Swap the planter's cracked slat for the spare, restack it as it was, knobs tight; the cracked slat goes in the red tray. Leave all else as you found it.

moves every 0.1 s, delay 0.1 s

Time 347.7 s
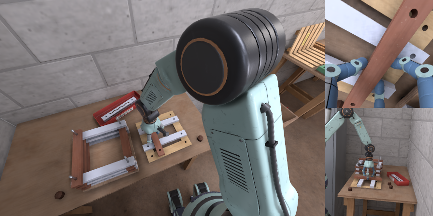C554 R485661325500600500407500463042t500470646i524515646m476515646e519526288 E487553

Rt500511497i493493497m507493497
Rt500512497i496493498m505493498
Rt500512496m504493498
Rt500511496i497492498m503492498
hold
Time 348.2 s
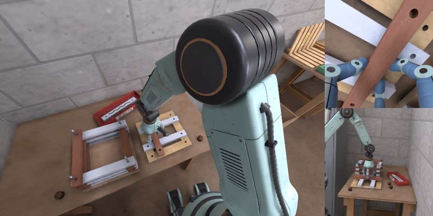C554 R485661325500600500407500463037t500471646i521514645m479514645e519526288 E487553

R500496500501500498500
R500491500501500497500
R499482499i498491498m502492498
R498473499
R494464497
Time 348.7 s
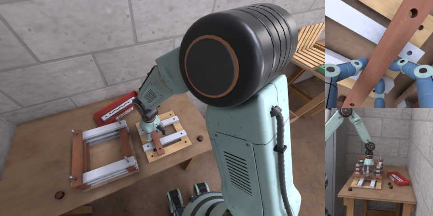C554 R485655325502600501407503463037t500470646i521513645m479514645e520524286 E487553

R489458494
R485456490i499492498m501491498
R482456489500501500500
R479455488
R477458486500501500500
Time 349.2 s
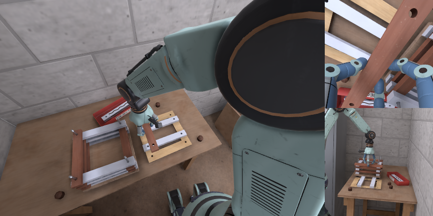C554 R477632321502600502407503464037t500470646i521513645m479513645e527516274 E487553

R471466483500501500500i493495497m508495497
R466476480500501500500
R464489480
R467499482
R475504487t500511497i496493498m503493498
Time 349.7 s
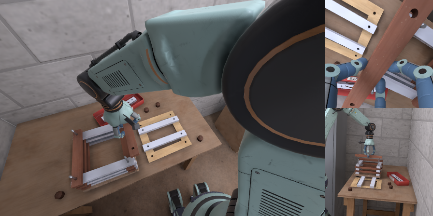C554 R460619311503600502406503465035t500471646i518514644m482514644e525514269 E487553

R484505491500501501500
R492504495
R496502498i496494497m504494497
hold
R500500500
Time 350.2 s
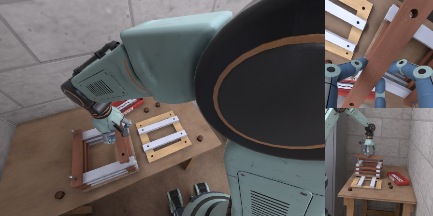C554 R454620307502600502406503466034t500471647i518514644m482514644e520516269 E487553

hold
hold
R500504499
R500507499500499500500
R500508499
